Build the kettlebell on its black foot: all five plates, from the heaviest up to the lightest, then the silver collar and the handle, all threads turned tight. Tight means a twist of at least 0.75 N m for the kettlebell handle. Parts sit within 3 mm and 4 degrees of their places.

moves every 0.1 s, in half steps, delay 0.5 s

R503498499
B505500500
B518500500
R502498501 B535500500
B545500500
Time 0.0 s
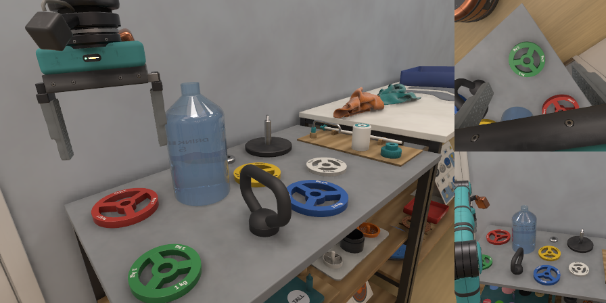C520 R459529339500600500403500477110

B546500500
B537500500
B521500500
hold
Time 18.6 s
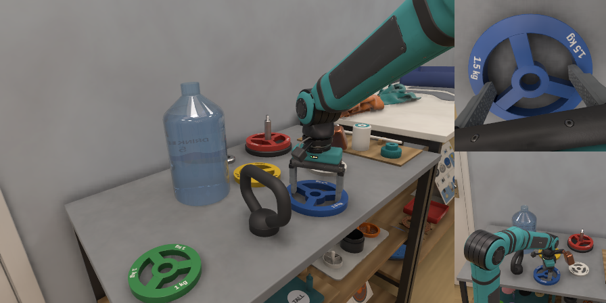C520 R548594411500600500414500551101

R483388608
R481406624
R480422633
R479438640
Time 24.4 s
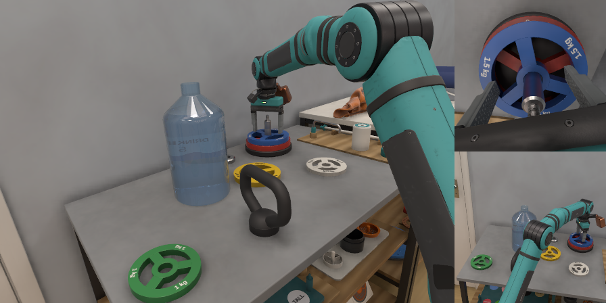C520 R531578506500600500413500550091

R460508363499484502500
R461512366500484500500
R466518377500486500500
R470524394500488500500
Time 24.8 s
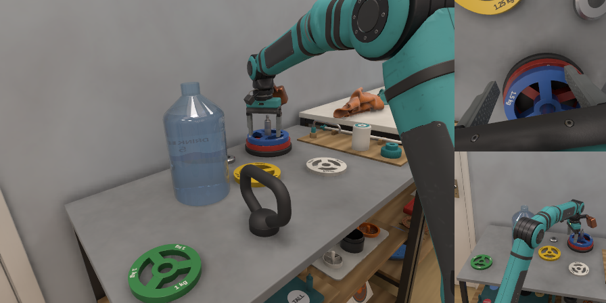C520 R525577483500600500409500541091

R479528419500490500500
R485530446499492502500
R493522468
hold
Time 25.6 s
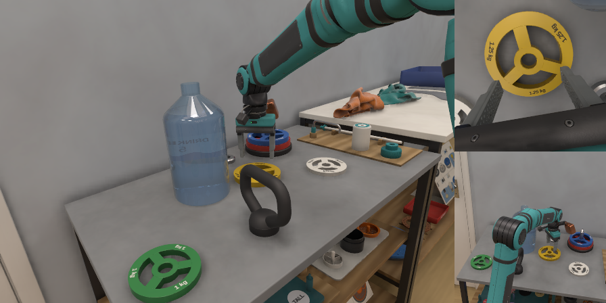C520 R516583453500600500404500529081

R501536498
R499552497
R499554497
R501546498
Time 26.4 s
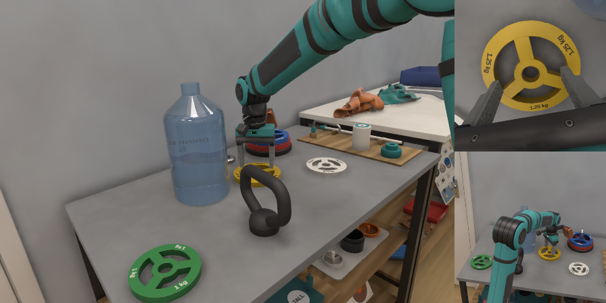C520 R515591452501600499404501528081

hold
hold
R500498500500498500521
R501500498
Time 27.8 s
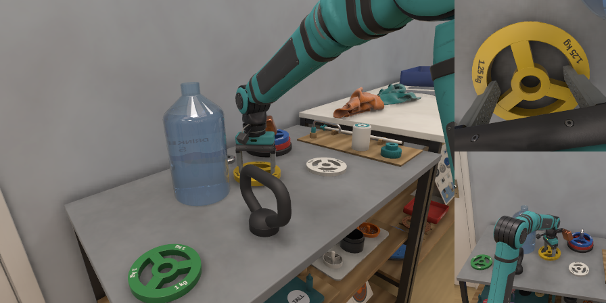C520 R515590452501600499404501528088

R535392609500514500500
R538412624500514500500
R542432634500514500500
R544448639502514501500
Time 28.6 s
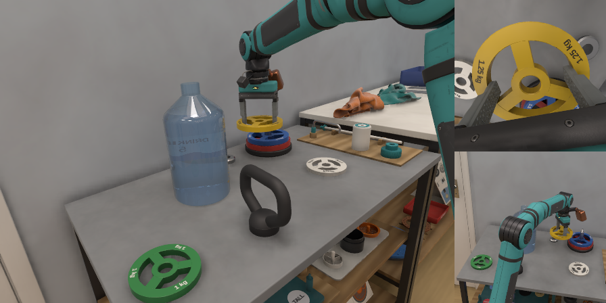C520 R522558475500600499409500540088

R529510592503510499500
R519518561
R509514533500504500500
hold
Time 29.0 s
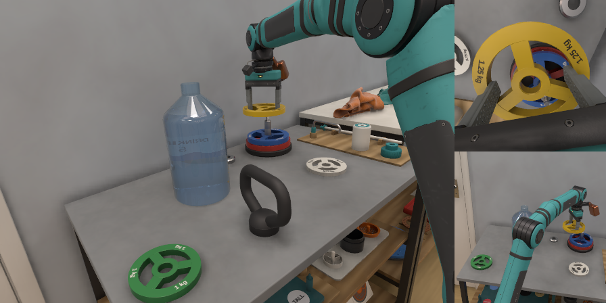C520 R529555500500600500412500548088

hold
hold
hold
hold
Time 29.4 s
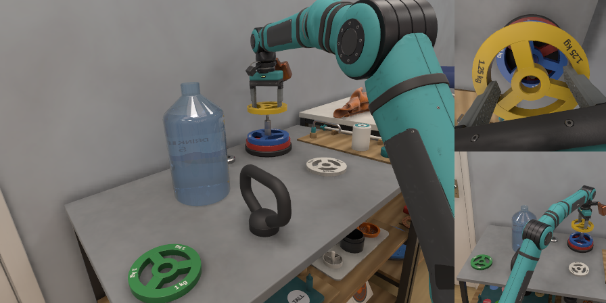C520 R532558510500600500414500551088

hold
R502510497
R502530497
R502546497
R499550497
R499550497
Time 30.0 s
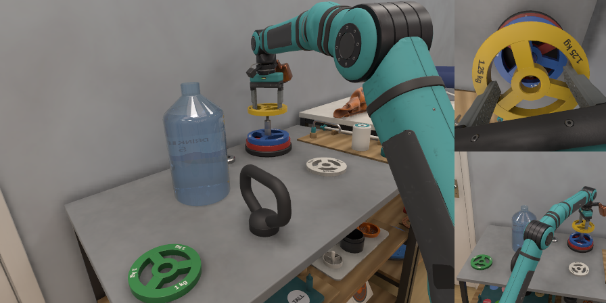C520 R532559511500600500415500552088

R499550497
R501552498
R501550498
R502540497
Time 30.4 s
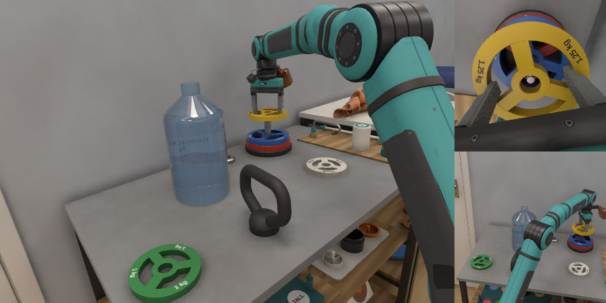C520 R533566510500600500414500552088

R499530497
R500518496
R499510497
hold
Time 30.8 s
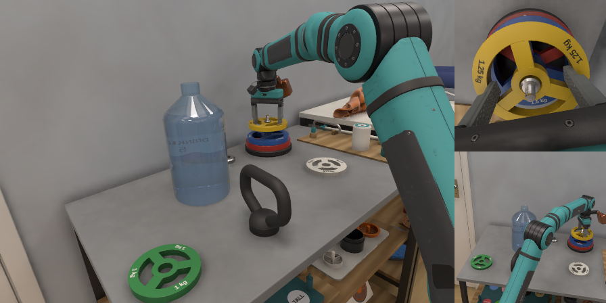C520 R533576511500600500414500552088

hold
R501494498500500500500
hold
hold
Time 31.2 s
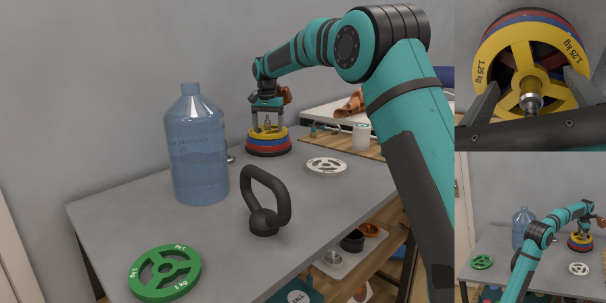C520 R533581510500600500414500552088

hold
R501494498500500500493
R500496500
hold
R501490498500500500504
R501476498
R500458496500498500500
R503436486500494500500
R505416471500488500500
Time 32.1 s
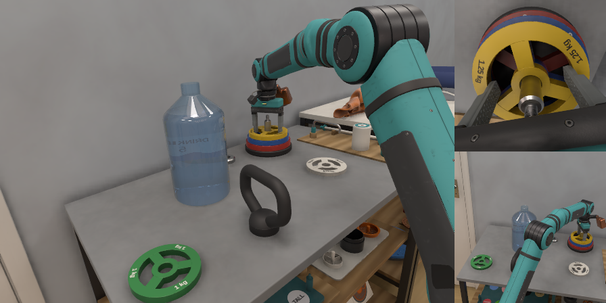C520 R533581510501600500414501552088

R512406442500482500500
R518406414500478500500
R525418386500478500500
R528434369500478500487
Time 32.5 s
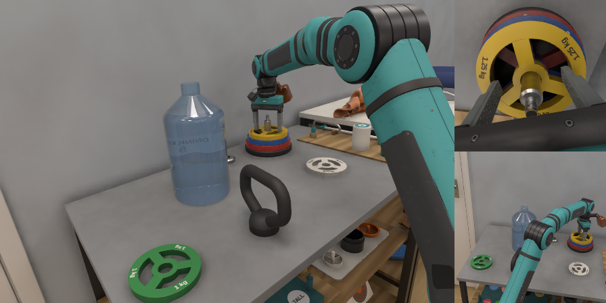C520 R533575510501600500414501550082

R531452359500476500500
R531464355500476500500
R533476351500476500500
R531482350500476500500
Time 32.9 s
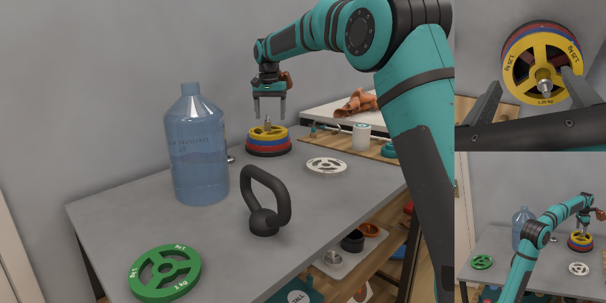C520 R535562499501600500409501542082

R531488350500476500500
R530492349500476500500
R526496347500476500500
R520496346500476500500
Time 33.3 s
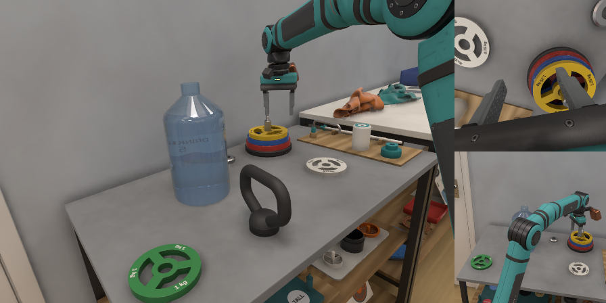C520 R540556477501600500405500530069

R511498346497476501500
R501498347497478501500
R487498348498478499500
R472498349500478500500
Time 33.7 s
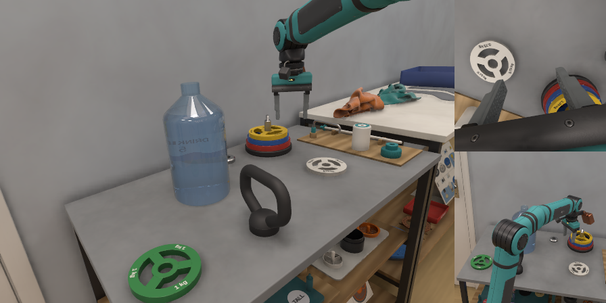C520 R545555454500600501401500517069

R457496352500476500500
R445498357499476502500
R431498365499476502500
R417498373499476502500
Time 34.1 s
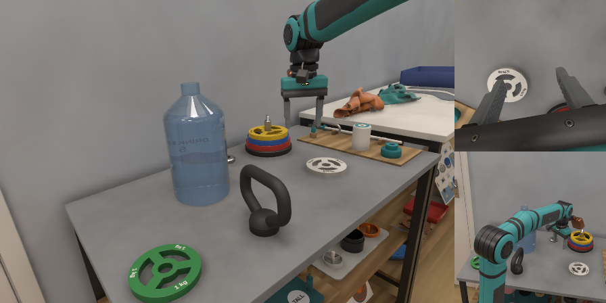C520 R546555431500600500400500505069

R404498382500476500500
R394498390498476499500
R384498400497476501500
R377498408499476502500
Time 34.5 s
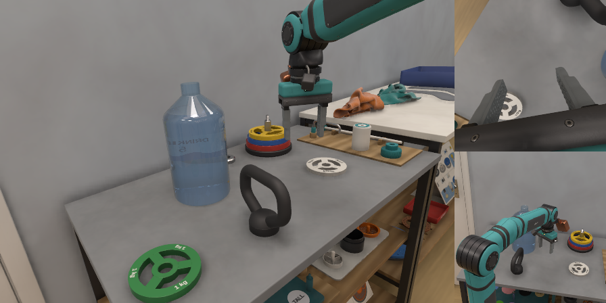C520 R538555408500600501400500492069

R371498416499476502500
R368500421499476502500
R365502426499476502500
R364508428499478502500
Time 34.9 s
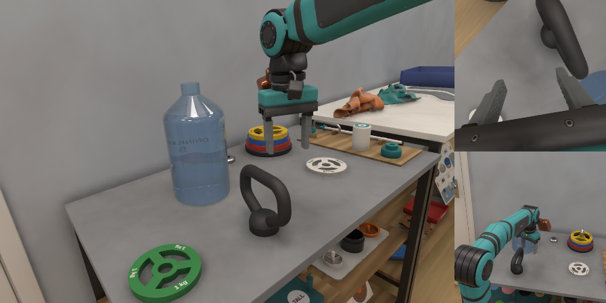C520 R520555389501600501403501477069

R364516428499478502500
R365526429498478503500
R369538431498476503500
R371552435499476502500
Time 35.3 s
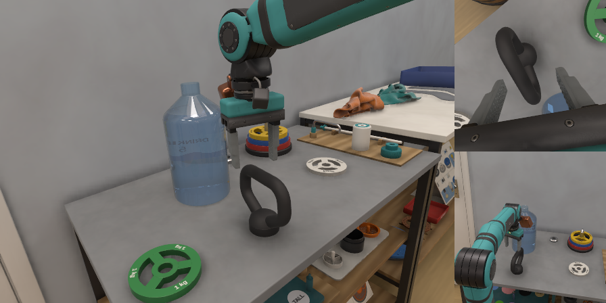C520 R503555378501600501406501466069

R383572439499476502500
R397590447499476502500
R422600459499478502500
R445600471499482502500
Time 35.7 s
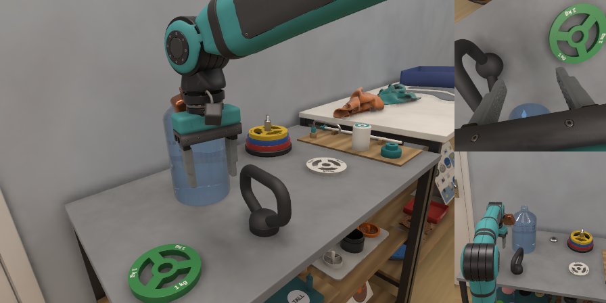C520 R482559367500600501411501455069

R466588483499486502500
R483570490499488502500
R491544495
hold
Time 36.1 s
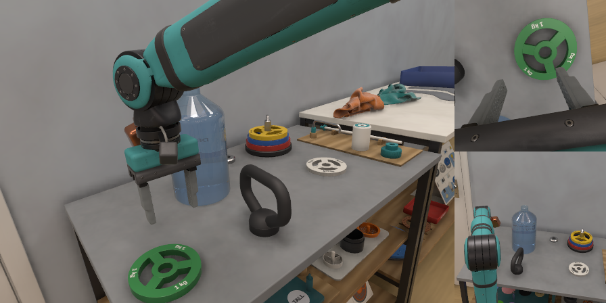C520 R465574358501600501418501442069

hold
hold
hold
R503514499
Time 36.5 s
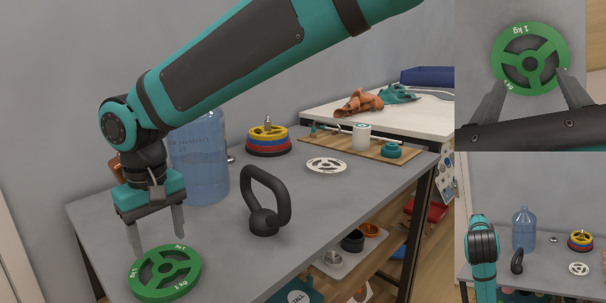C520 R461584356500600500422500437069

R504530500
R504542500
R504544500
R503540499
R503532499
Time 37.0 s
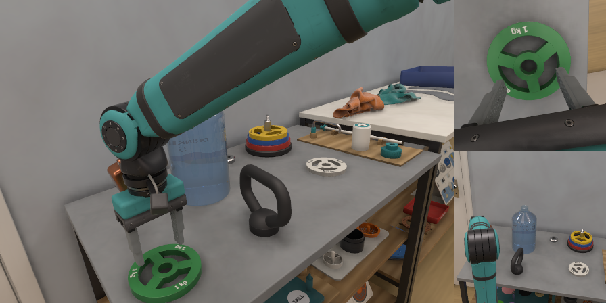C520 R461585356500600500422500437069

R501524498
R503520499
hold
hold
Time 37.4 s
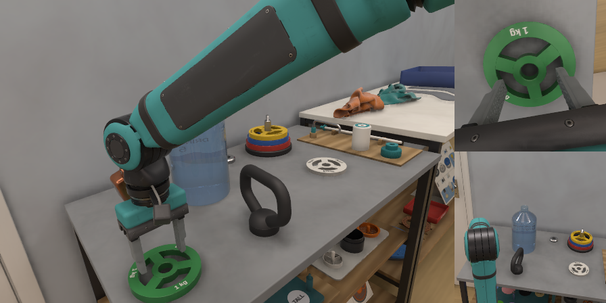C520 R462592356500600500422500437069

R501500498
hold
hold
R501498498500500500519
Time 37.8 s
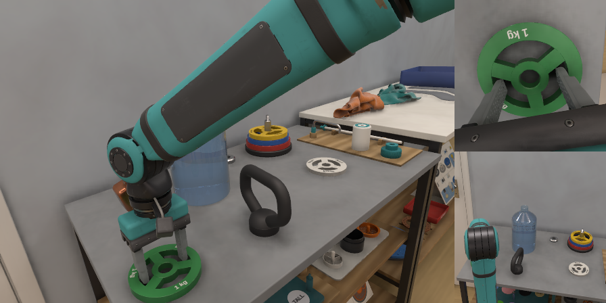C520 R462596356500600500422500437069

R503500499
R503498499
R503494499
R503478499
R503456499
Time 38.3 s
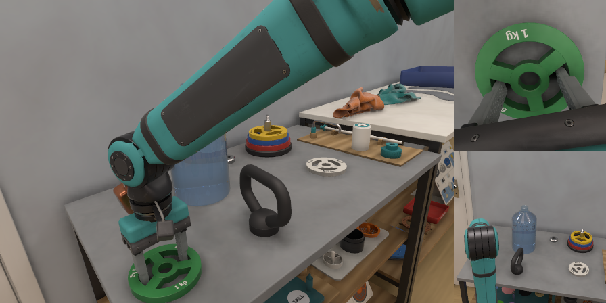C520 R462597356500600500422500437075

R504422500500496500500
R510394503499490502500
R520372509500486500500
R536362518500482500500
R556364527500480500500
